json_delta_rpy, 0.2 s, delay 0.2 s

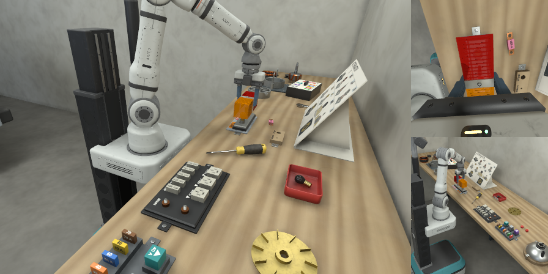R 394 238 101, 0 0 -100, 100 1 0, 57. Base. Camera 609 -700 423, -34 82 -46, 91 40 3

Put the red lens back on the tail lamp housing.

{"arm": {"position": {"x": -0.2, "y": 0.1, "z": -1.4}, "grip": 0.49}}
